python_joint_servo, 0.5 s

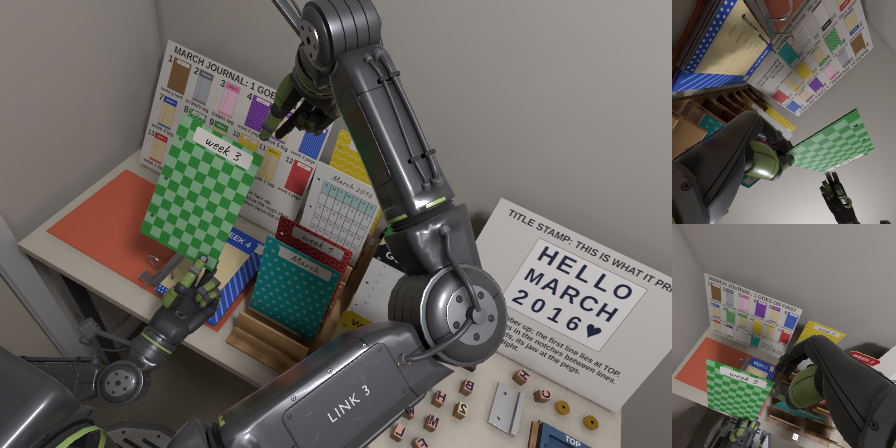R joints 100 32 -67 88 90 -93 70, 503 -72 409, -29 37 -88, 95 -2 -32, 16, tips 15 31 124, 24 62 125, 6 62 125, -10 40 62, -22 39 57. L joints -1 6 -62 98 73 57 90, 384 -32 184, 58 -14 80, -81 -4 58, 0, tips 16 -39 124, 25 -49 125, 6 -50 125, -10 -43 56, -22 -42 51. Torso joints 460. Base. Camera 62 -296 824, 62 13 -77, 42 -89 19
right.servo_j([1.749, 0.554, -1.168, 1.544, 1.568, -1.627, 1.214])
right.gripper.move(0.016)
right.move_thumb(0.015, 0.031, 0.124)
right.move_index(0.024, 0.062, 0.125)
right.move_middle(0.006, 0.062, 0.125)
right.move_ring(-0.010, 0.040, 0.062)
right.move_little(-0.022, 0.039, 0.057)
left.servo_j([-0.012, 0.105, -1.075, 1.715, 1.281, 1.002, 1.573])
left.gripper.move(0.000)
left.move_thumb(0.016, -0.039, 0.124)
left.move_index(0.025, -0.049, 0.125)
left.move_middle(0.006, -0.050, 0.125)
left.move_ring(-0.010, -0.043, 0.056)
left.move_little(-0.022, -0.042, 0.051)
torso.move(0.460)
base.move(0.000, 0.000, 0.000)

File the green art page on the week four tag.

right.servo_j([1.693, 0.743, -1.229, 1.531, 1.494, -1.558, 0.923])
right.gripper.move(0.015)
right.move_middle(0.006, 0.063, 0.125)
right.move_ring(-0.010, 0.040, 0.066)
right.move_little(-0.022, 0.039, 0.060)
left.servo_j([-0.171, 0.015, -0.996, 1.857, 1.608, 0.909, 1.306])
left.move_thumb(0.019, -0.073, 0.106)
left.move_index(0.017, -0.031, 0.117)
left.move_middle(0.005, -0.036, 0.116)
left.move_ring(-0.010, -0.044, 0.056)
left.move_little(-0.021, -0.041, 0.052)
torso.move(0.459)
